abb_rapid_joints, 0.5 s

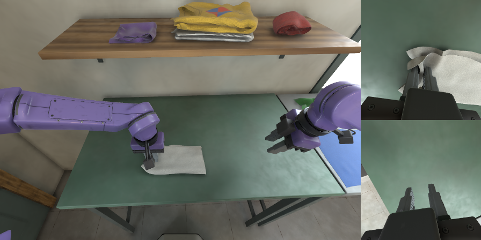R joints 150 87 48 133 -45 -103 -4, 396 -282 112, 20 18 -96, 97 -14 18, 30. L joints 123 36 58 121 84 78 -125, 406 97 14, 4 -1 -100, 3 -100 1, 13. Torso joints 604. Base. Head 0 48. Camera 128 0 518, 67 0 -74, 0 -100 0
T_ROB_R: MoveAbsJ [150.1,86.7,47.6,132.6,-44.7,-103.2,-4.5], vmax, fine, tool0;
T_ROB_R: g_MoveTo 30.0;
T_ROB_L: MoveAbsJ [122.6,35.5,58.1,121.2,83.6,78.4,-125.2], vmax, fine, tool0;
T_ROB_L: g_MoveTo 13.4;
Set_torso [603.9];
Set_base [0.0,0.0,0.0];
Set_head [0.0,47.9];

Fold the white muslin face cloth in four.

T_ROB_R: MoveAbsJ [150.1,86.6,47.6,132.5,-44.7,-103.1,-4.5], vmax, fine, tool0;
T_ROB_L: MoveAbsJ [120.9,34.8,59.6,120.6,84.2,76.4,-123.7], vmax, fine, tool0;
T_ROB_L: g_MoveTo 6.4;
